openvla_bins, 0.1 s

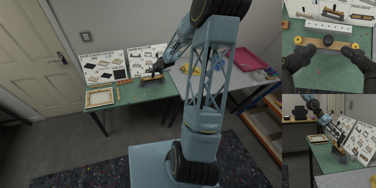R 128 -212 1073, -15 1 99, 96 -25 15, 46, tips 0 -36 176, 30 125 157, 0 33 178, -30 122 159. Camera 955, 0 -60 -80

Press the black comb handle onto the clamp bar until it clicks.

129 127 117 128 128 128 77 128 128 128 128 128 128 128 128 128 128 128 128
